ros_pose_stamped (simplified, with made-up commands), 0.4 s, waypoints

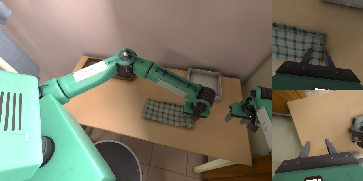R 692 -325 83, 0 0 -100, -56 83 -1, 54. L 589 -171 13, -2 3 -100, 56 -83 -3, 43. Base. Camera 211 -235 751, 32 44 -84, 75 -66 -6
right_pose: {position: {x: 0.6916, y: -0.3249, z: 0.0829}, orientation: {x: -0.294, y: 0.956, z: -0.003, w: 0.001}}
right_gripper: {position: 0.0542}
left_pose: {position: {x: 0.5892, y: -0.1714, z: 0.0131}, orientation: {x: -0.957, y: -0.291, z: 0.006, w: 0.017}}
left_gripper: {position: 0.0427}
base: {forward: 0.0000, left: 0.0000, turn_left: 0.000}

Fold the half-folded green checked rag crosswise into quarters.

right_pose: {position: {x: 0.6921, y: -0.3247, z: 0.0827}, orientation: {x: -0.294, y: 0.956, z: -0.003, w: 0.001}}
left_pose: {position: {x: 0.5853, y: -0.1657, z: 0.0100}, orientation: {x: -0.956, y: -0.291, z: 0.009, w: 0.025}}
left_gripper: {position: 0.0229}
base: {forward: 0.0001, left: 0.0000, turn_left: 0.001}
